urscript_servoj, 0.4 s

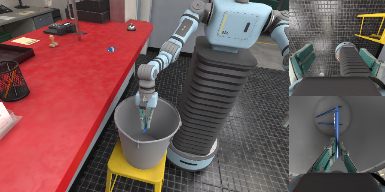R joints 53 19 42 -160 85 -14, 566 -344 865, 24 11 -97, -1 99 11, 7. L joints 68 0 46 0 -114 0, 552 212 993, 0 0 -100, 0 -100 0, 120. Torso joints 365. Camera 1061 -282 1403, -78 -13 -61, -22 97 7
servoj([0.9235, 0.3259, 0.7390, -2.7856, 1.4754, -0.2369]) # right
rq_move(240) # right
servoj([1.1940, -0.0005, 0.8026, -0.0006, -1.9956, -0.0004]) # left
rq_move(0) # left
set_torso([0.365])

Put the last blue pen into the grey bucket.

servoj([0.8932, 0.3251, 0.6393, -2.7501, 1.3256, -0.2876]) # right
rq_move(195) # right
servoj([1.1938, -0.0002, 0.8030, -0.0003, -1.9966, -0.0004]) # left
